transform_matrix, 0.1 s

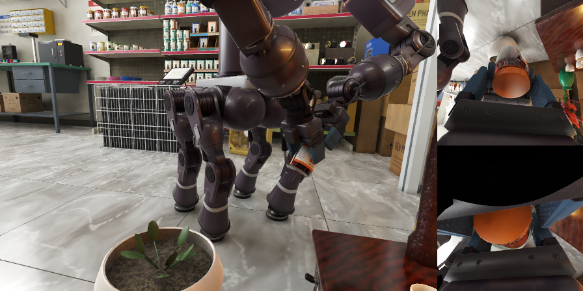R 436 -38 378, -1 38 -93, 100 0 -1, 70. L 433 -4 412, 1 -62 -79, 100 1 1, 79. Camera 899 -592 536, -85 49 -20, 50 87 2
right matrix: -0.001 1.000 -0.006 0.436 0.926 0.003 0.378 -0.038 0.378 -0.005 -0.926 0.378; gripper: 0.070
left matrix: 0.000 1.000 0.010 0.433 0.788 0.006 -0.616 -0.004 -0.616 0.008 -0.788 0.412; gripper: 0.079

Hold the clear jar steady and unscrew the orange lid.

right matrix: -0.001 1.000 -0.006 0.436 0.926 0.003 0.378 -0.039 0.378 -0.005 -0.926 0.379; gripper: 0.054
left matrix: 0.000 1.000 0.010 0.434 0.788 0.006 -0.616 -0.004 -0.616 0.008 -0.788 0.412; gripper: 0.045
